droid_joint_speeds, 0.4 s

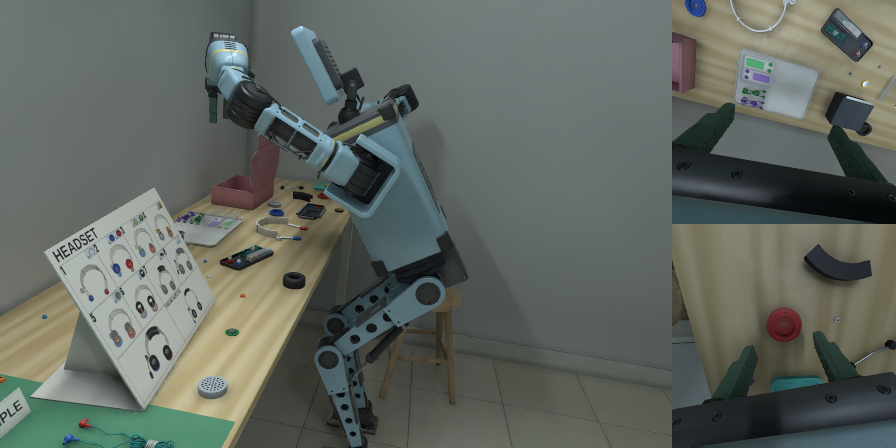R joints 69 129 -66 122 114 -53 72, 252 -564 91, 9 8 -99, 98 15 10, 66. L joints 148 14 -78 69 -71 115 -118, 522 73 379, 0 0 -100, 0 100 0, 110. Torso joints 344. Base. Camera -11 1636 586, 9 -95 -30, -99 -12 10

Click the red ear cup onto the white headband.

[-0.11, -0.10, 0.23, 0.07, -0.28, -0.21, -0.45, 0.40, 0.00, 0.00, 0.00, 0.01, 0.00, 0.00, 0.00, 0.00, 0.000, 0.000, 0.000, 0.000]
